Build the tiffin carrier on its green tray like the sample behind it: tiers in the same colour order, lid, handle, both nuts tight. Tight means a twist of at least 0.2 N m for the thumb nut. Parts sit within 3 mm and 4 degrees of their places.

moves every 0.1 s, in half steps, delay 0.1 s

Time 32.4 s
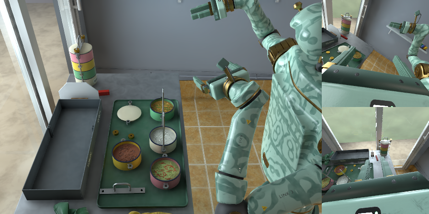C539 R529623535407536499492481598024e624656559 L541627448472523593591476533110e544664346

R481600457502472483500
R483600459500472484500
R483598459500472484500e517510494
R483598459500474484500
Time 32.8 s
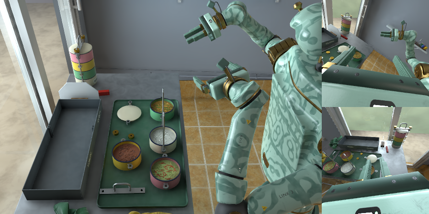C539 R524648524416549478466483593024e627661556 L541627448472523593591476533110e544664346

R483598459502474483500
R483598459502472483500
R485598458500472484500
R486598460500472484500
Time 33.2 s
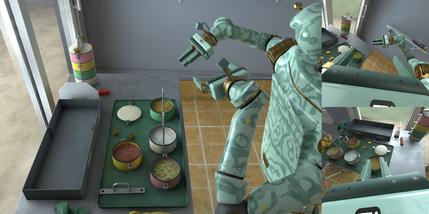C539 R520667516427558464448488585024e626660557 L541627448472523593591476533110e544664346

R484598461502472483500
R484596461502474483500
R486594460502474483500e437444520
R486590462502472485500e415404522
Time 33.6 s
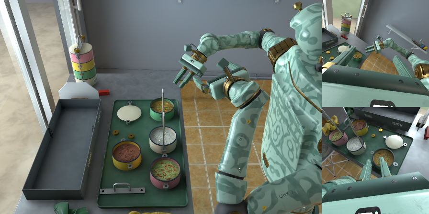C539 R517692506447567449428496570024e615651561 L541627448472523593591476533110e544664346

R491574473501478487500e402372513
R493550487502486491500e404376498
R495524495e438426491
R496506499e476476496
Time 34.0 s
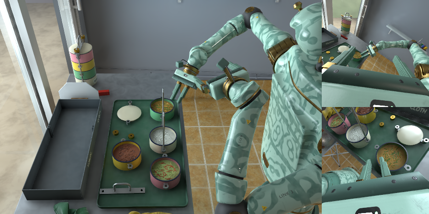C539 R515702503456571445422500563024e597629562 L541627448472523593591476533110e544664346

hold
R500498500
R499500498
R491512490
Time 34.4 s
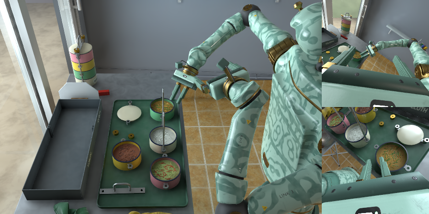C539 R515702503455570445422500563024e596628561 L541627448472523593591476533110e545664346

R485526483
R484532479
R485532483
R493526489
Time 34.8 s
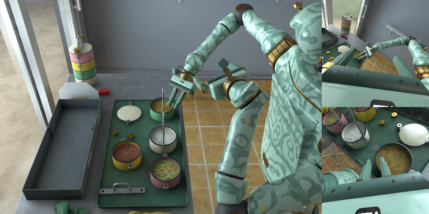C539 R511709498456571445422500563024e586627559 L541627448472523593591476533110e544664346

R498518494
R499510498
hold
hold
